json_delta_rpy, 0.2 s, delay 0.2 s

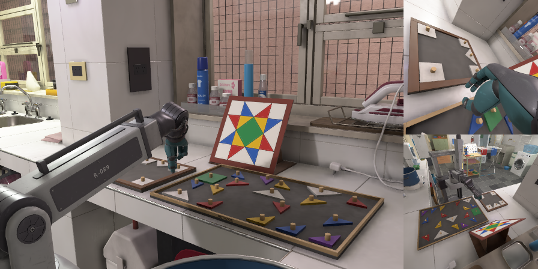R 631 -36 933, 2 1 -100, 86 50 2, 22, tips 15 29 122, 24 66 123, 7 66 122, -8 31 78, -18 32 70. Base. Camera -388 -659 1307, 87 44 -21, 44 -90 -3

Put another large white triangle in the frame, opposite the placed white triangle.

{"arm": {"position": {"x": -24.6, "y": -21.9, "z": -4.3}, "rotation": {"roll": 0.1, "pitch": -0.2, "yaw": 7.0}}}
